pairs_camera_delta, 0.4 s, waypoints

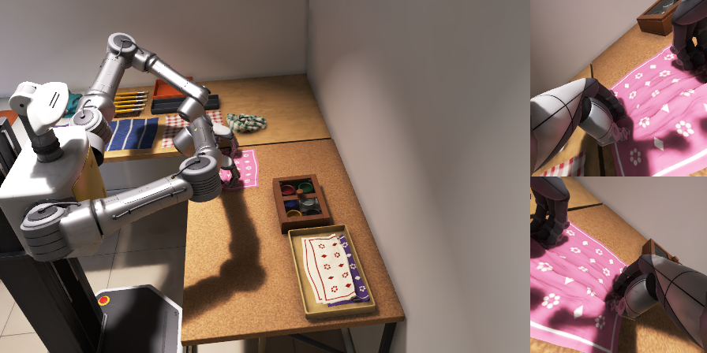R -147 19 1597, 6 78 63, 99 -11 4, 19, tips 16 37 133, 25 74 135, 6 71 134, -11 68 132. L -162 -90 1732, 5 77 63, -99 10 -5, 30, tips 15 -27 134, 25 -73 135, 6 -73 135, -12 -74 131. Base. Camera 1805, -4 -78 -63

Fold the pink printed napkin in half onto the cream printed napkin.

R: position x=-2 y=+1 z=+2 rotation rx=-0.2 ry=-0.5 rz=+0.2 grip=+5 thumb thumb_x=-1 thumb_y=-4 thumb_z=+1 index index_x=+0 index_y=-1 index_z=+0 middle middle_x=+0 middle_y=+1 middle_z=+1 ring ring_x=+0 ring_y=+0 ring_z=+0 | L: position x=+0 y=+1 z=+2 rotation rx=+0.0 ry=+0.0 rz=-0.1 grip=-14 thumb thumb_x=+1 thumb_y=-11 thumb_z=-2 index index_x=+0 index_y=+5 index_z=-1 middle middle_x=+0 middle_y=+2 middle_z=-1 ring ring_x=+0 ring_y=+6 ring_z=+0 | base forward=+0 left=+0 turn_left=+0.0
